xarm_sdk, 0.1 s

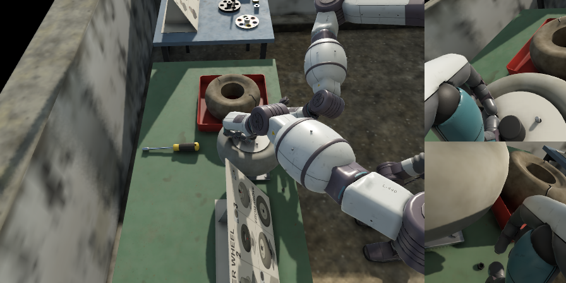R 635 -96 35, 8 11 -99, 77 -63 0, 6, tips 25 39 133, 26 77 135, 9 54 93. L 802 16 171, -7 -12 -99, -86 50 0, 0, tips 24 -46 133, 27 -71 136, 8 -54 92. Base. Camera 836 691 1043, 6 -60 -80, -100 -3 -4
right.set_servo_cartesian([635.0, -95.8, 35.4, -179.9, -7.8, 50.7])
right.set_gripper_position(40)
right.move_thumb(24.5, 39.2, 132.7)
right.move_index(26.5, 76.6, 135.2)
right.move_middle(8.7, 53.9, 92.9)
left.set_servo_cartesian([802.1, 15.5, 170.7, 180.0, -8.2, -120.2])
left.set_gripper_position(0)
left.move_thumb(23.7, -46.5, 133.2)
left.move_index(27.1, -71.1, 135.8)
left.move_middle(8.1, -53.8, 91.6)
base.move(0.0, 0.0, 0.0)

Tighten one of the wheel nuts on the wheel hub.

right.set_servo_cartesian([635.0, -95.9, 35.4, -179.9, -7.8, 50.7])
right.move_thumb(24.5, 39.4, 132.3)
right.move_index(26.6, 75.9, 135.2)
right.move_middle(8.2, 54.0, 92.8)
left.set_servo_cartesian([801.6, 15.5, 170.6, 179.9, -8.1, -120.2])
left.move_thumb(24.5, -49.4, 132.0)
left.move_index(27.8, -66.6, 134.3)
left.move_middle(9.1, -53.9, 89.4)
base.move(0.0, -0.1, 0.0)
